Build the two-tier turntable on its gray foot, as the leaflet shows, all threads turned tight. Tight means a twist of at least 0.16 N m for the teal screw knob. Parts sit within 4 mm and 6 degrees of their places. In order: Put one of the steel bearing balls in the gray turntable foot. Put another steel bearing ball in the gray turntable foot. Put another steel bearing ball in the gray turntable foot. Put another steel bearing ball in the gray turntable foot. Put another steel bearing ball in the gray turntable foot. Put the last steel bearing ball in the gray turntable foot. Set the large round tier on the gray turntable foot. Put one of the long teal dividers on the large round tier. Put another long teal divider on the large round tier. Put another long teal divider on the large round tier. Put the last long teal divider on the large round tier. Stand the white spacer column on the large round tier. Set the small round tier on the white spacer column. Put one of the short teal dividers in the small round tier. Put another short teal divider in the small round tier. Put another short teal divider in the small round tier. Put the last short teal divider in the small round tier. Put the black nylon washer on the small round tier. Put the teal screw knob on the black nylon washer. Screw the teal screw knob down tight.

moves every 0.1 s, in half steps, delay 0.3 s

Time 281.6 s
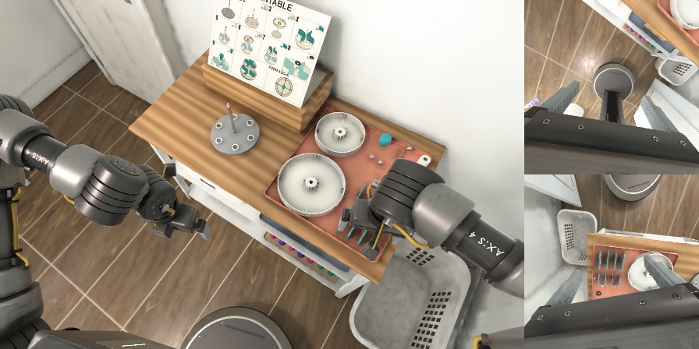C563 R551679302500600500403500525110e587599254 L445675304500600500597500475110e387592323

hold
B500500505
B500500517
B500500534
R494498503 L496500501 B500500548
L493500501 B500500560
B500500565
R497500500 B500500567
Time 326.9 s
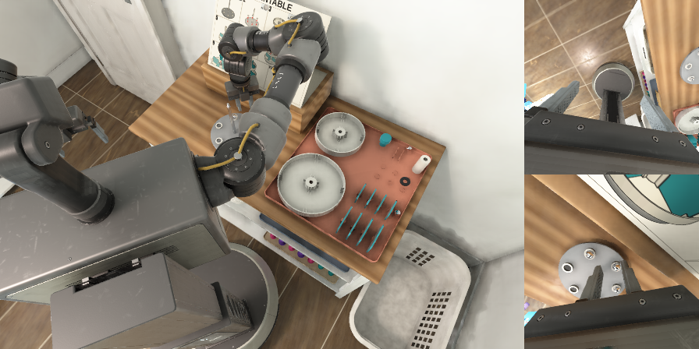C563 R476729437500600500596500529033e525635411 L368675363500600500593500536110e311592344

R585506430499486499500
R585510427497488500500e580508427
R585512427496488498500
R587512426496488498500
R587510426497486497500
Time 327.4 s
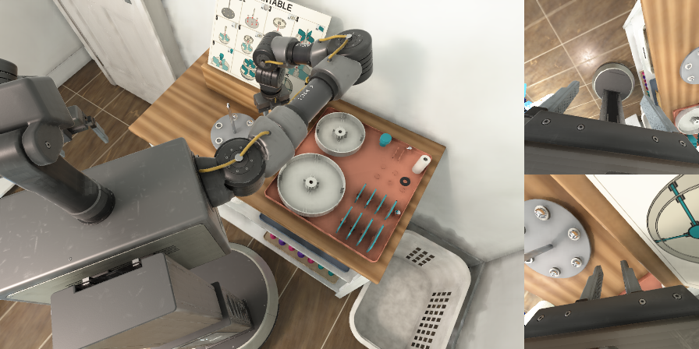C563 R498729422500600500592500540033e545637397 L368675363500600500593500537110e311592344

R585508427497486497500
R585508427496488498500
R585508427496488498500
R584508429496488498500
R585506427496488496500e532496398 Le501500501
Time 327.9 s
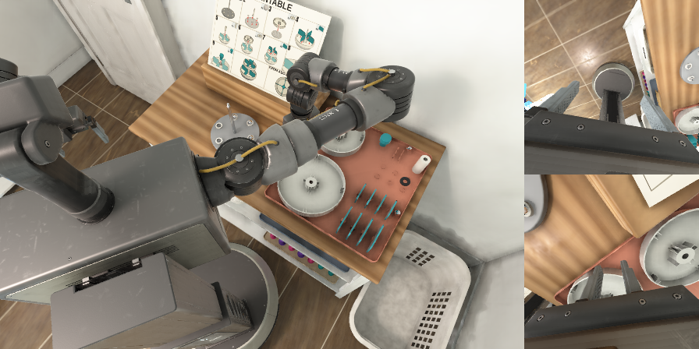C563 R522732402502600497586500551033e564642373 L368675363500600500593500536110e311592344

R587504426496486496500e526472403
R585500427496486496500e517460409 Le500500500
R585500427496488496500e511448414
R587498429496488496500e503450424
R588498428496488496500
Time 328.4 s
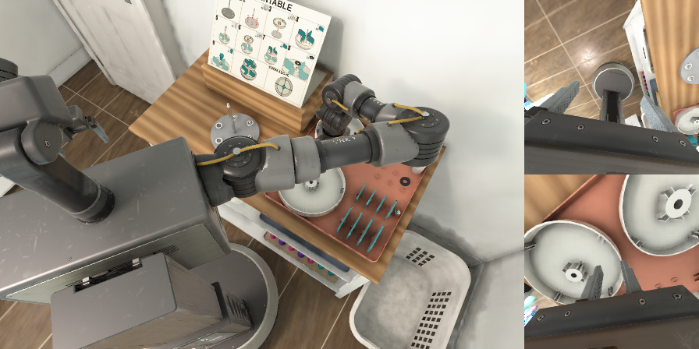C563 R546733382504600494579500561033e575643344 L368675363500600500593500537110e311592344

R587498429497486497500
R585498427496486496500
R585498427496488496500e490482430
R587498429496488496500e489488432
R588498428496488496500e488490443
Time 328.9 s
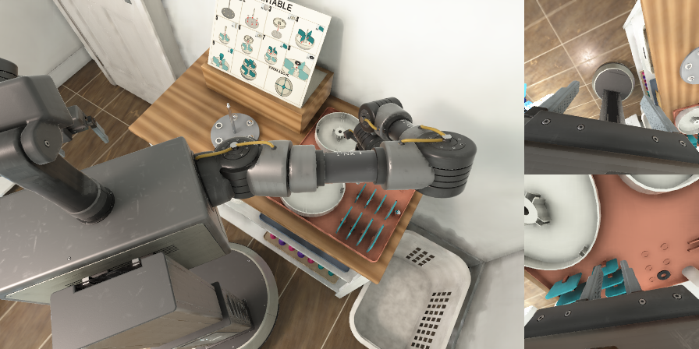C563 R572733360509599491570500572033e575630318 L368675363500600500593500536110e311592344

R585500427496486496500e488488451
R584506429497486494500e489494458
R580510433497488494500e491498470
R563520448496492496500e496506484
R543528467497494497500e500520492
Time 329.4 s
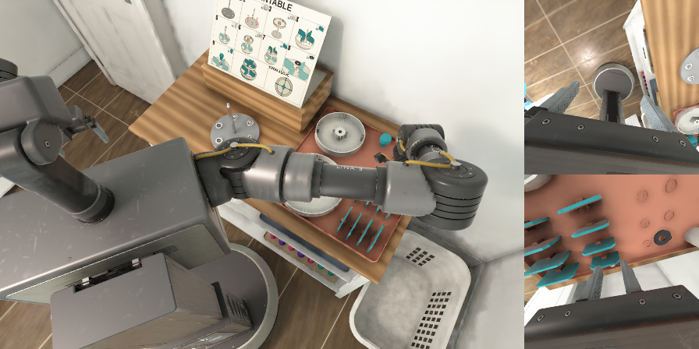C563 R596733341514598489561500580033e572627303 L368675363500600500593500536110e311592344

R521528484e502520496
R506522495e501510501
R500514500e503508506
R499506501
R500502500
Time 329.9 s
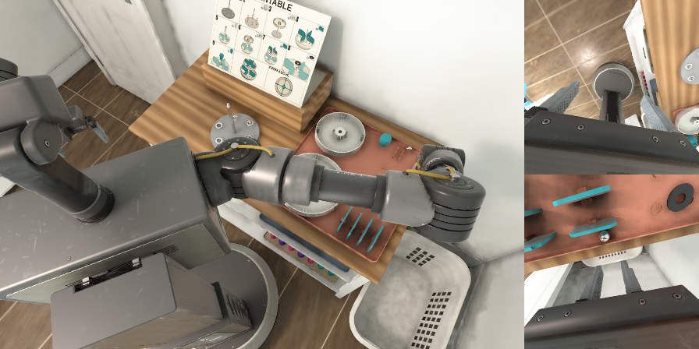C563 R606740333517598488557500582033e572631301 L368675363500600500593500537110e311592344

hold
hold
R499500501
hold
hold
R484500509
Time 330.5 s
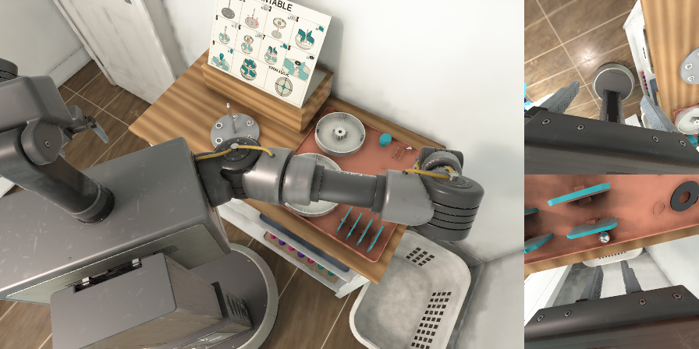C563 R606741333517598488557500582033e573631301 L368675363500600500593500537110e311592344

R469502520
R461504525
R459506526
R472514517501500499500
R487522509e503522503
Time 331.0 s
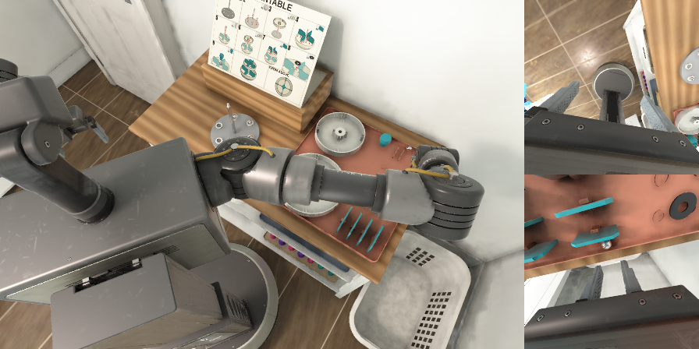C563 R603741335517598488557500582033e573631302 L368675363500600500593500536110e311592344

R497526503
R500524500
R500518500
R500510500
hold
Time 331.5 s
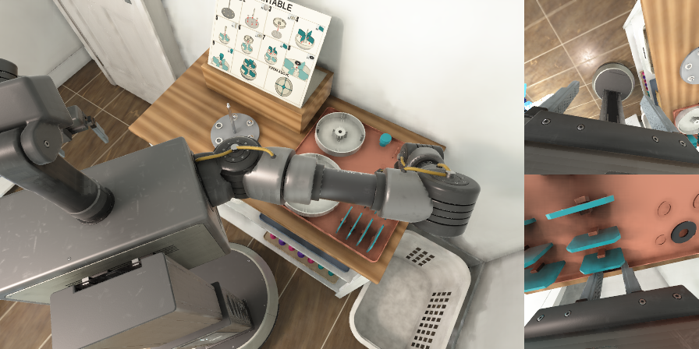C563 R597746339518598489557499582033e574635304 L368675363500600500593500536110e311592344

R499500499
hold
hold
R500500500500500500468
hold
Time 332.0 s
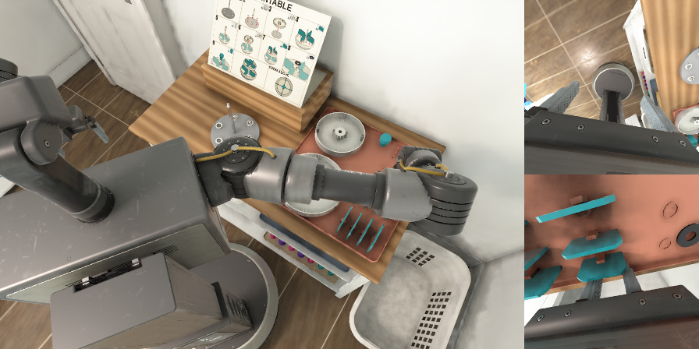C563 R597748339518598489557499582033e574636305 L368675363500600500593500536110e311592344

hold
hold
R500496500
R500480500
R500460500
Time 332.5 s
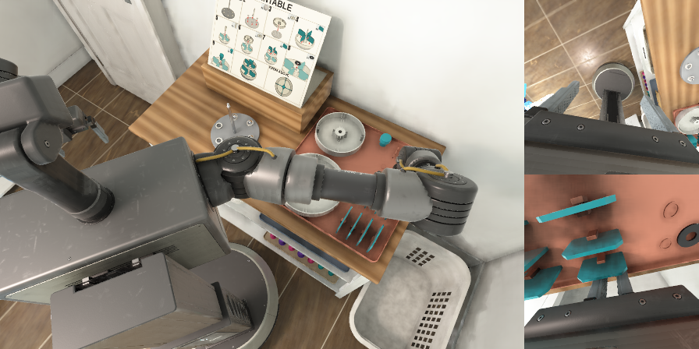C563 R597748339517598489557499582016e574636305 L368675363500600500593500537110e311592344

R503444503500502500500e495466491
R502434509500506503500e495464494
R495442521501510504500e497470503
R481456533503512503500e500480508
R458476549503512503500e506496527
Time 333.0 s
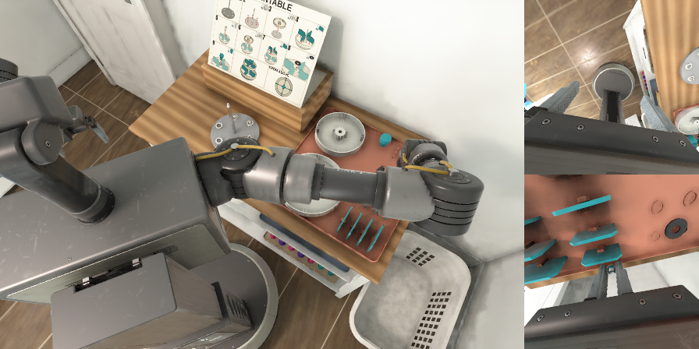C563 R597739340517598489558499582016e573631304 L368675363500600500593500536110e311592344

R438490562503512503500e509506540
R423500570503512503500e512514552
R415508570501512504500e513518559
R411512568501510504500e513522564
R412514567503508503500
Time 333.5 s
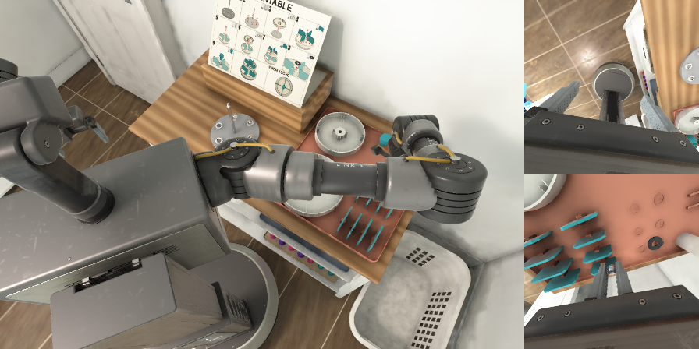C563 R587731352513599489567499575016e574627308 L368675363500600500593500536110e311592344

R413512565503508503500e505510582
R411512562503508503500e499506593
R407512558503506503500e494516592
R405512557503504503500e490530590
R407508555503504503500
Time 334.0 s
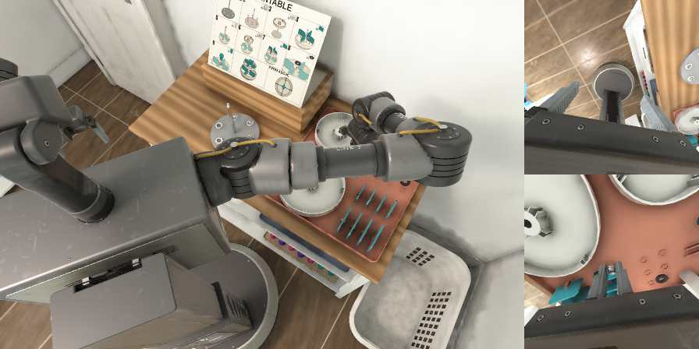C563 R560734372509599490573500568016e576632333 L368675363500600500593500537110e311592344

R404506552501504501500
R401502549501504501500
R400500545501504501500
R398496542503502503500
R398492539
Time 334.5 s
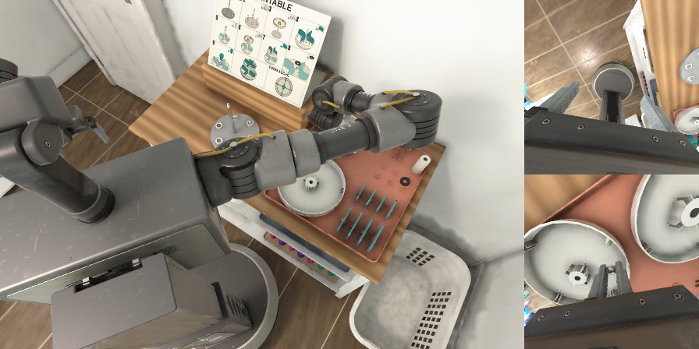C563 R537736385508599492576500565016e573639353 L368675363500600500593500536110e311592344

R396488535501500501500e443520598
R395486533501502501500e430506602
R395482531501500501500e425488598
R395478528501498501500e412474596
R395474528501498501500e408460589
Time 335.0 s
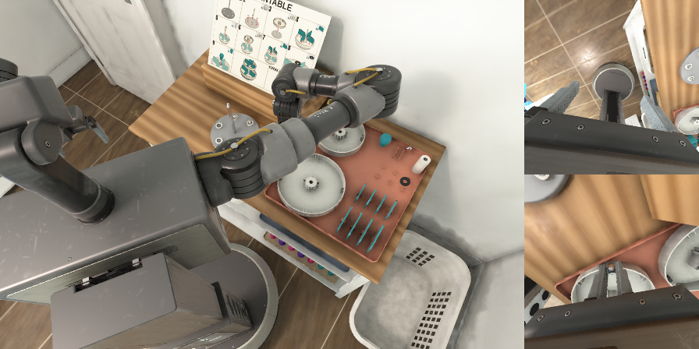C563 R509734395506600494577500564016e560647380 L368675363500600500593500537110e311592344

R396474525500498503500e399446582 Le500500500
R398472525501496501500e396438570
R398468525501496501500e395442557
R398468525501496501500e399454546
R398468531503494503500
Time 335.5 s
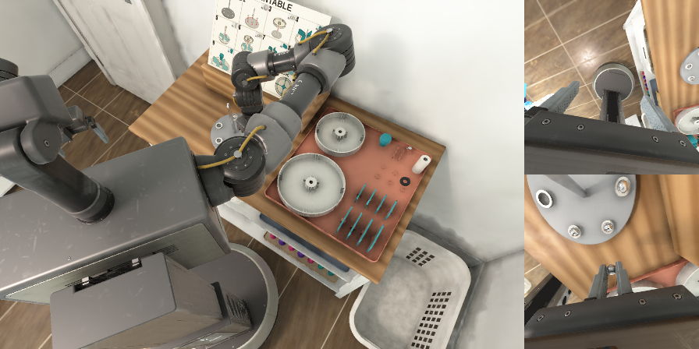C563 R480728403505600495576500565016e535638405 L368675363500600500593500537110e311592344

R399472535503494503500
R406482540503494503500
R424500550503492503500
R444518557501490504500
R469540564504492504500
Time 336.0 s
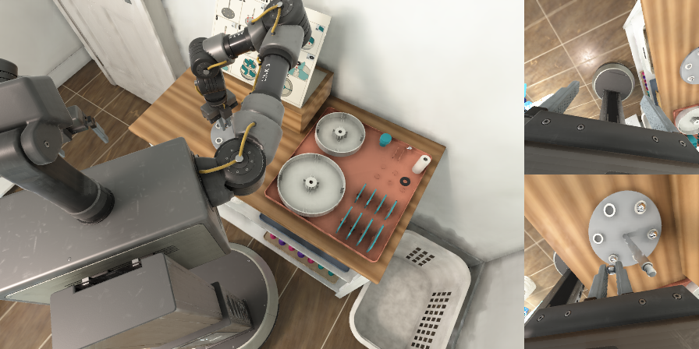C563 R450720412503600497572500569016e503627418 L368675363500600500593500536110e311592344

R491558562504492504500e487534506
R503562548504494504500e498540504
R507556531e501546501
R506542513503498500500
R504526502
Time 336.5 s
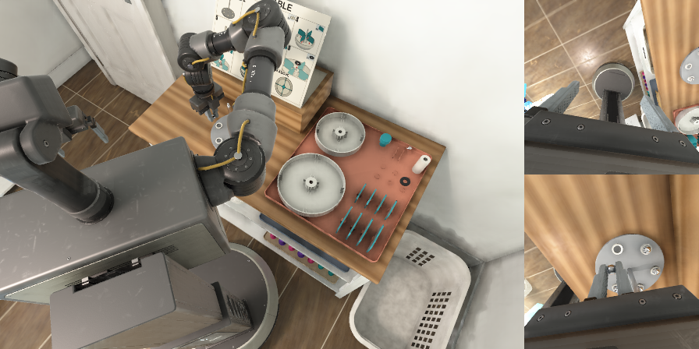C563 R442730427501600499567501574016e495632420 L368675363500600500593500537110e311592344

R501512499
R501508499
R501504501
hold
hold
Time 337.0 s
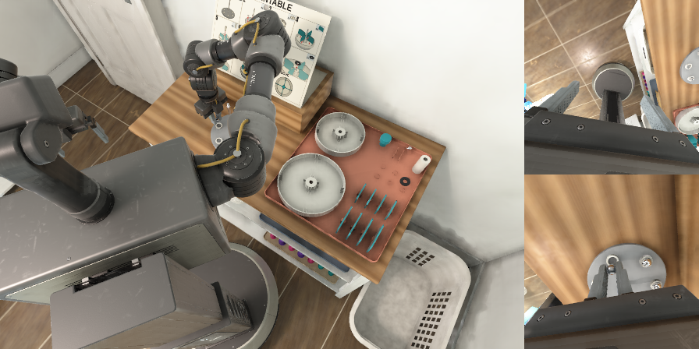C563 R443738429500600500566500575016e495640420 L368675363500600500593500536110e311592344

hold
R501514499
R501528499
R501530499
R501522499
R501514499
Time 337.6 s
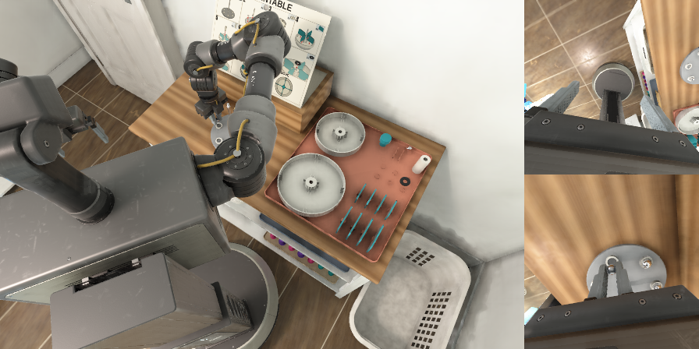C563 R443739429500600500566500575016e495640421 L368675363500600500593500537110e311592344

R500508500500502500500
R500504500
hold
hold
R500502500500500500517
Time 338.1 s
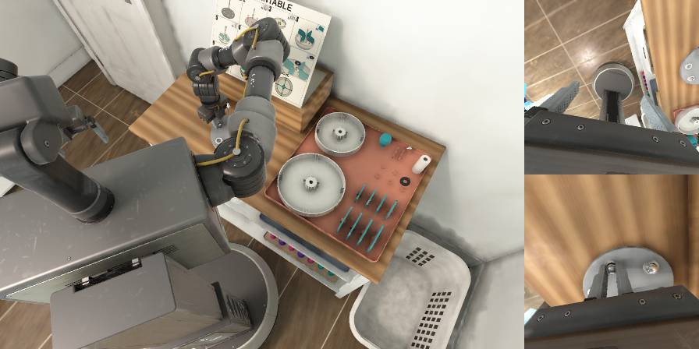C563 R443745429500600500566500575016e494644421 L368675363500600500593500536110e311592344

hold
hold
hold
R501488501
R503468503500504500500
R508454512500512500500
